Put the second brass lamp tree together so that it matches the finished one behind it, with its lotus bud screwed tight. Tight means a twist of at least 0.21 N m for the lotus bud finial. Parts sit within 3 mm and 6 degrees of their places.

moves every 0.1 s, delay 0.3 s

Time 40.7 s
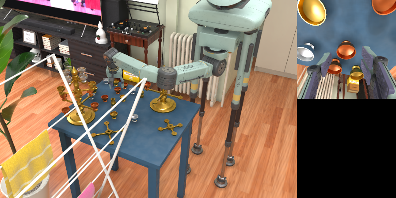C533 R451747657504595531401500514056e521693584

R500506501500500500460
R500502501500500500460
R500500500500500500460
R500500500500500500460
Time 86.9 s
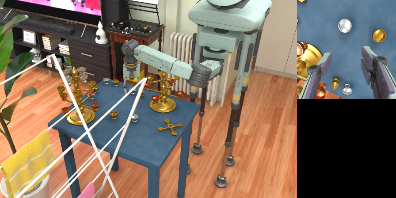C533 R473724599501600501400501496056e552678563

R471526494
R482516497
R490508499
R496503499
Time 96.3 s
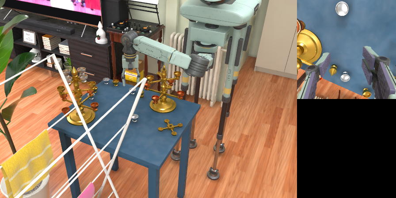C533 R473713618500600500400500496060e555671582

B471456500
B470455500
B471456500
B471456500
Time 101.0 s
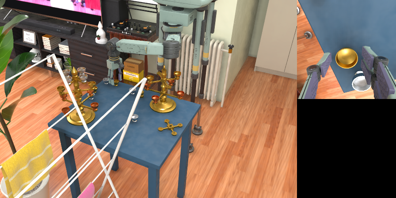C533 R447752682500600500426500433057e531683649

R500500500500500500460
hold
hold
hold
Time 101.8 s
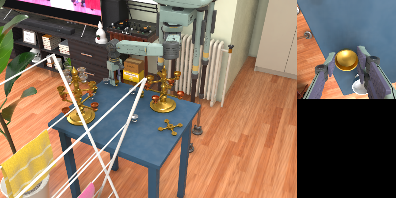C533 R447753682500600500426500433038e530683649

R536462479e544487503
R546461474e555490505
R549462473e556492508
R548464473
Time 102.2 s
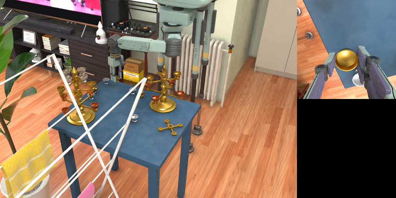C533 R453741679500600500426500433038e541677650

R549464472
R550463472
R549463472
R548465472e539499518
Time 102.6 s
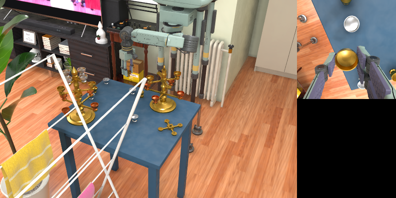C533 R473725667499600500426499433038e565674654

R549467472e538493523
R550473472e537487528
R548479473
R539490478
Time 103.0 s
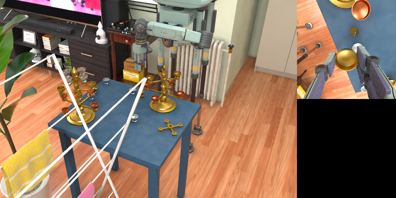C533 R494710656499600500426500433038e583672663

R526499484e517499514
R515501491e510492513
R507500496e505490510
hold
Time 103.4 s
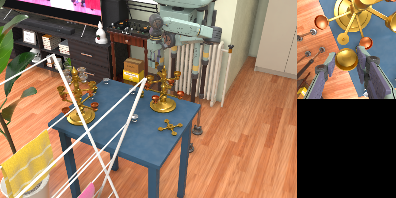C533 R512703645500600500426500433038e594671672

hold
hold
R500504500
R501508500
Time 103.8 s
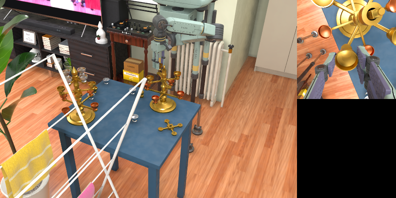C533 R515703644500600500426500433038e596668674

R501510500
R500509500
R500509499
R500508499
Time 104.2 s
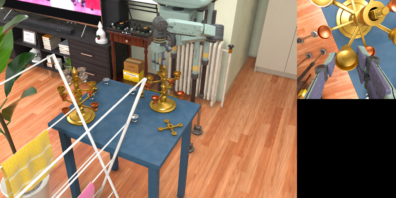C533 R515706644500600500426500433038e596669674

R500505500
hold
hold
R500501500500500500516
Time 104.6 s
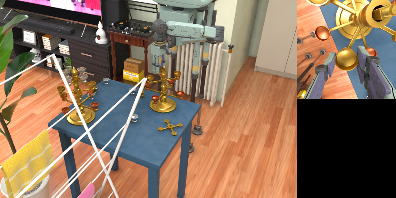C533 R515709643500600500426500433038e597671674

hold
hold
hold
hold
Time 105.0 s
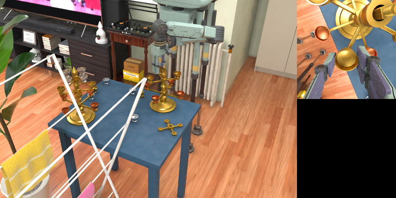C533 R515710643500600500426500433045e597671674

hold
R499492500
R499480500
R486477503500501500500
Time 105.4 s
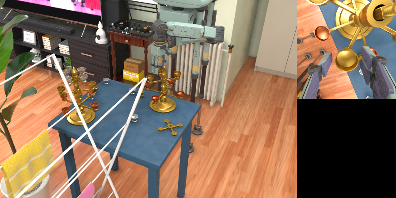C533 R515710643500600500426500433054e597671674

R463485507500503500500
R445500510500505500503
R440514510500506500500e456495473
R441522510500506500500e455501473
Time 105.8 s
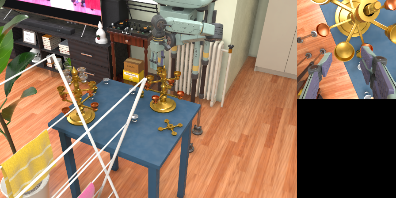C533 R508702645500600500425500434054e591665671

R444525510500506501500e455504476
R444527510500506501500e454505479
R442529511500506501500e450507481
R443528510499506501500e449509484
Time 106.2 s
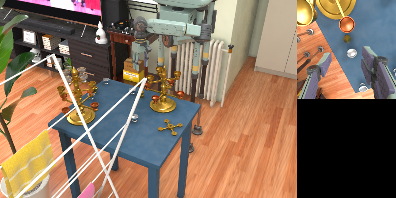C533 R483710649501600500419501441057e571664661

R444528510499506501500e448511486
R443528510500506501500e446513489
R444528510500505501500e447514493
R443528510499506501500e445516497
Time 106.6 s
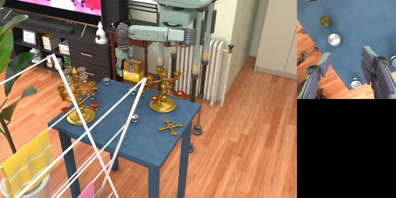C533 R459721654501600500414501449057e548667653

R443528510499506501500
R445527510500506501500
R450525509500505501500
R458521507499504501500
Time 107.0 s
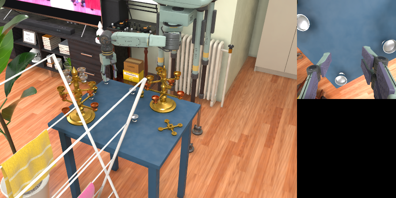C533 R435733658501600500410501456057e525674652

R469516505499503501500
R480511503
R490505500
R496502500500501501500
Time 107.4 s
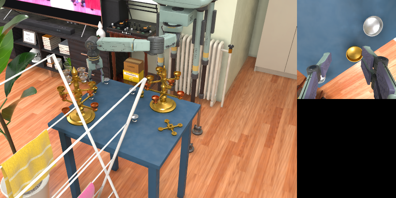C533 R417741662501600500408501462057e507680655

hold
R500501500
hold
hold
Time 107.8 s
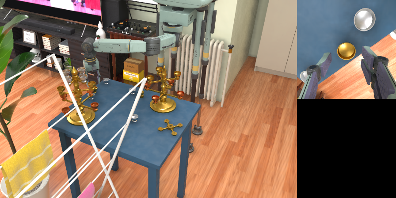C533 R415743662500600500407500463057e505681656

hold
R501508499
R501516499
R501520499
R500518499
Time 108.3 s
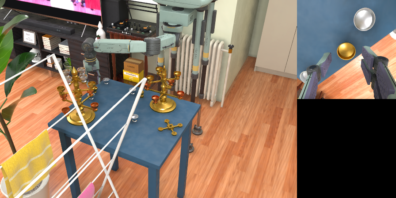C533 R415744662500600500407500463057e505681656

R500514500
R500511500500500500460
R500505500500500500460
R500501500500500500460
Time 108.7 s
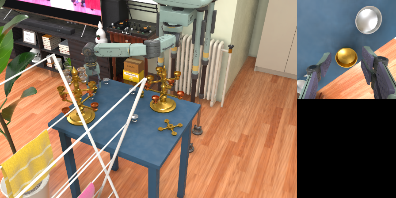C533 R415751661500600500407500463057e505685655

R500499500499500501460
R500500500499500501460
R500500500500500500490
R500500500500500499490
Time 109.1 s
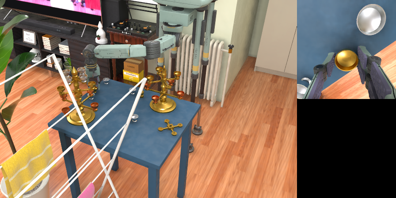C533 R415753661500600500407500463040e505685655

R500500500500500500490
R500498500
R501487499
R506474497
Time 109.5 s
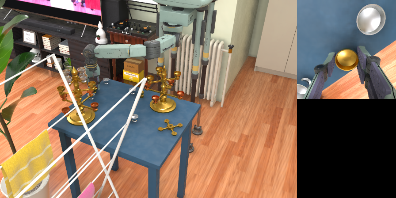C533 R415753661500600500407500463039e505685655

R521466490
R537465482
R547465476
R549466476
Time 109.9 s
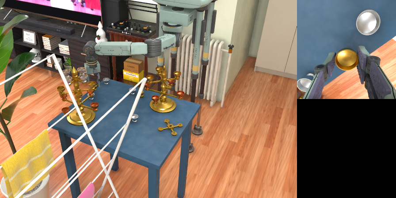C533 R418744660500600499407499463039e509680654

R550467475e547486496
R550467475e545490498
R549468476e543488502
R550468476
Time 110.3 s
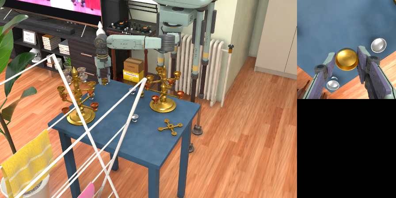C533 R439729649499600499407499463039e530673652

R550467475
R550467475
R550467475
R550468475
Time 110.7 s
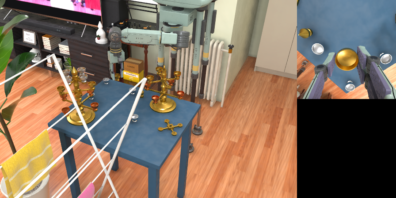C533 R459716639499600499407499463039e548668653

R551469475
R551471475
R552478473e527500510
R555487472
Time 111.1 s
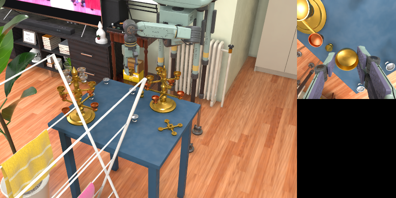C533 R481702629499600500407499463039e564664658

R556500472
R556509472
R552514473
R545515477
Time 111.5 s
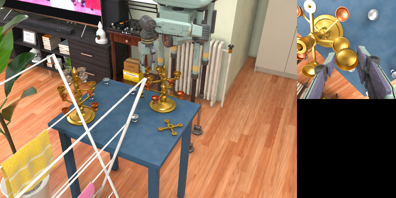C533 R504696617499600500407499463039e576665663

R535513483
R523508489
R513504493
R506502497
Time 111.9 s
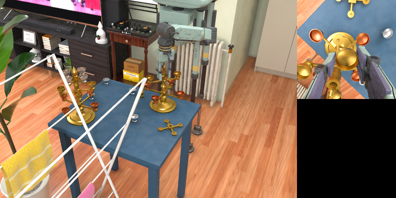C533 R523702607499600500407499463039e586670666

hold
hold
hold
R500503500
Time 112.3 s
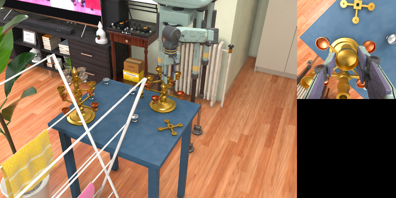C533 R527703605500600500407500463039e587670666

R500507500
R500510500
R500510500
R500509500
R500508500
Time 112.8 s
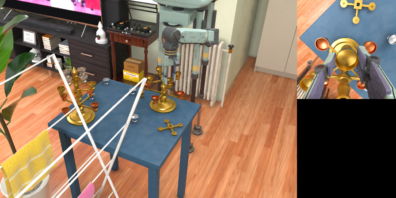C533 R527706605500600500407500463039e588672666

hold
hold
hold
hold
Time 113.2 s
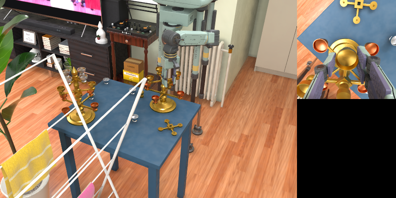C533 R527709605500600500407500463039e589673666

R500501500500500500514
hold
hold
hold
hold
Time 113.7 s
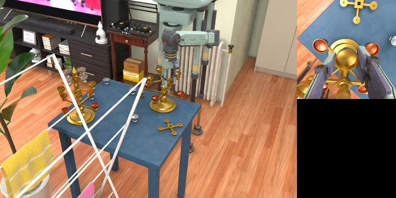C533 R527709605500600500407500463043e589673666

hold
R500492500
R500479498
R500479483500501500500
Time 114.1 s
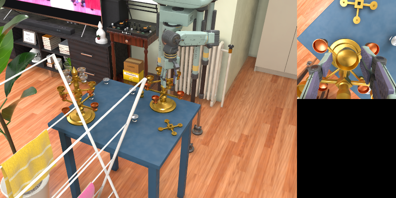C533 R527709605500600500407500463053e589673666

R501492459500502500500
R502512445500502499491
R502530446500503499500
R502545456
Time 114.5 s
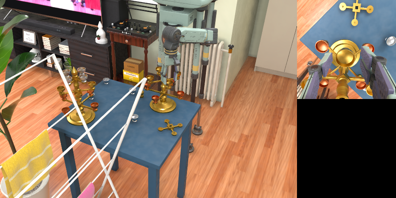C533 R527703597499600500407499464053e582670663

R502556467499503500500
R502561476499503500500
R501559482499503500500
R500549487498502500500
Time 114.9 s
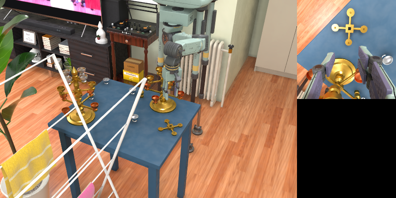C533 R528719579500600501405500467044e571679655

R501538490
R501523494499501500500
R500512497
hold
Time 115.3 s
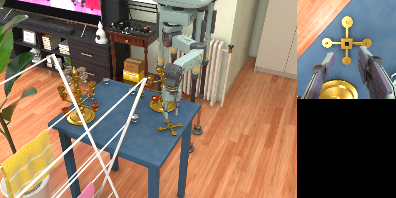C533 R528740573500600500405500470044e570689652

hold
hold
R500509500
R500517499
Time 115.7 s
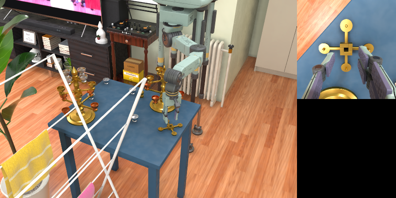C533 R528743572500600500404500471044e569691652

R501522499
R500520499
R500516500
R500511500500500500460
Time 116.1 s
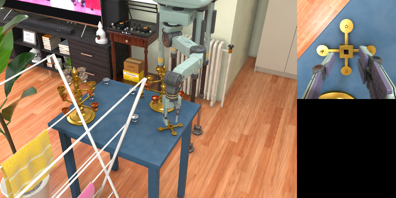C533 R528749572500600500404500471044e570694652

R501506500500500500460
R500502500500500500460
R500500500500500500462
hold
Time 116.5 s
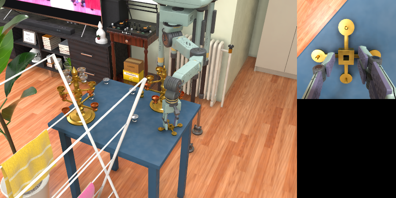C533 R528754572500600500404500471038e570696651

hold
R500498500
R500487500
R500472502
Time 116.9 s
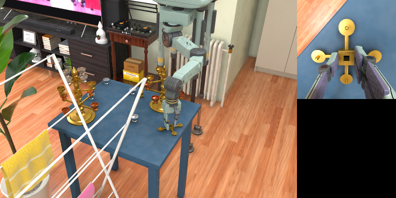C533 R528754572500600500404500471030e570696651

R499454507499495500500
R498443513500489500500
R498437515500486500500e503472506
R497439517500485500500
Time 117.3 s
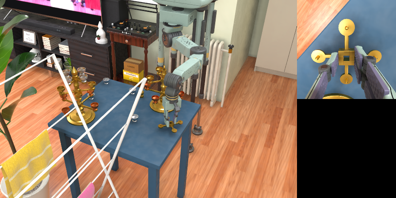C533 R528744573500600500405500468030e571691652

R497438517500485500500
R497438518501485500500
R498438518501485500500
R497440520500485500500
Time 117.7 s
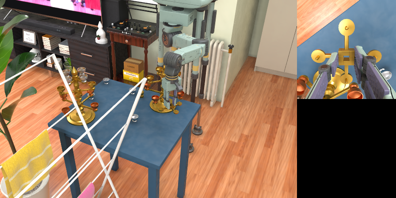C533 R527718580500600499414500449030e572679655

R496445528500485500500
R495451538500485500500
R493466549501485500500
R492481557501485500500
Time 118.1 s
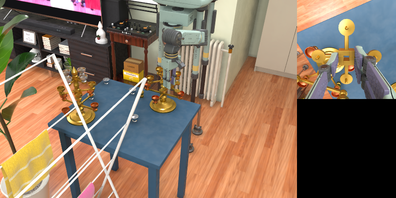C533 R526694589500600499427500431030e571666660

R492493558501486500500
R493499552501488500500
R494501540502490501500
R496501528502493501500
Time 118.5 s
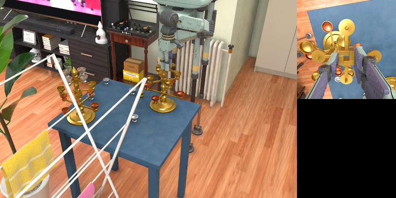C533 R523684611501600498444499417030e582658670

R498500516501496500500
R498499507
R499499502
hold
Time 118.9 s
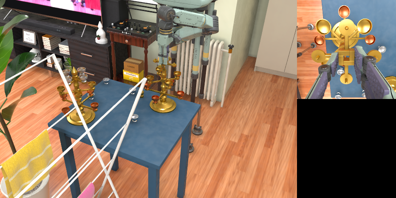C533 R521685624500600500453500412030e588656675

hold
hold
R501503500
R501507500500500501500e504507497
R501509500
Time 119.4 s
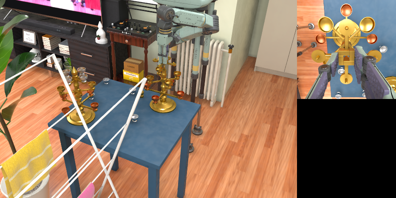C533 R521685624500600500453500412030e588656675

R500509500
R500509501
R500509501
R500508500
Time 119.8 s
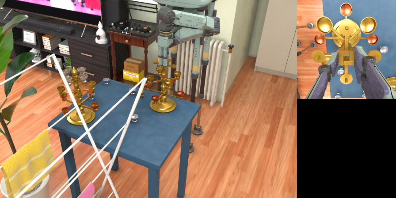C533 R521689624500600500453500411030e590659674

R500508500
R500508500
R500508500
R501504500
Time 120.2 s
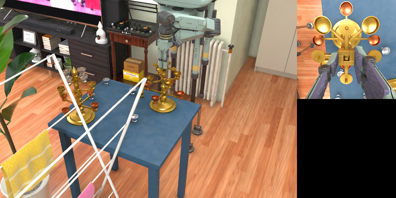C533 R521693624500600500453500412030e591661674

hold
hold
R500501500500500500512
hold
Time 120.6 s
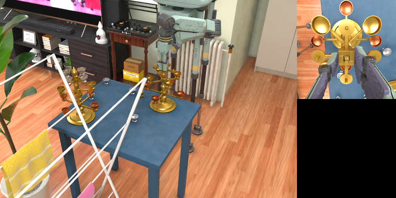C533 R521695624499600500453500412030e591662674

hold
hold
hold
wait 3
R500499501
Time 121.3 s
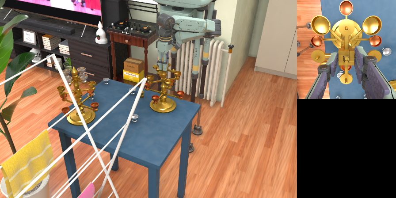C533 R521695624500600500453500412038e591662674

R502488501
R506477504
R522476515500504500500
R539483526500509500518e528510520
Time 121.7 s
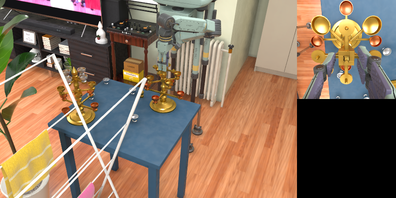C533 R521694625500600500453500412042e591661674

R550499531500511499500e539518528
R549516530501511499500e541515538
R543532528501511500500e539514543
R538543526501512500500e535515544
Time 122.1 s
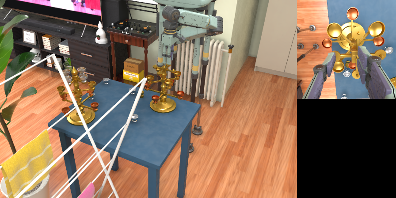C533 R532686632499600499446499416046e601663683

R532544521501511500500e528519537
R528542518501509499500e522513536
R520532513500507500500e515509528
R513521509500505500500
